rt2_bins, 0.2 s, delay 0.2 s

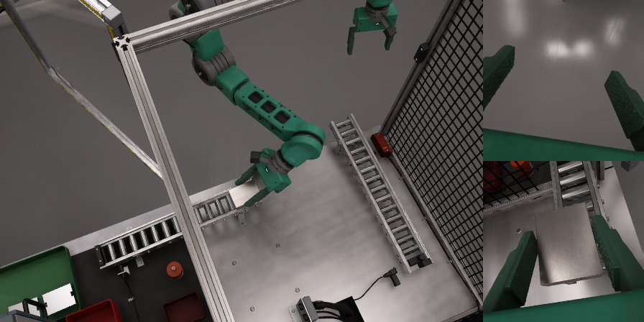R 265 -479 137, -35 -68 -64, -85 52 -9, 59. L 313 107 200, 13 -9 -99, -74 -67 -3, 104. Base. Camera 549 -848 1387, -25 33 -91, 81 59 -2

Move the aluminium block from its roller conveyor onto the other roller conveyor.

0 125 127 125 128 128 128 146 128 128 128 128 128 128 0 128 128 128
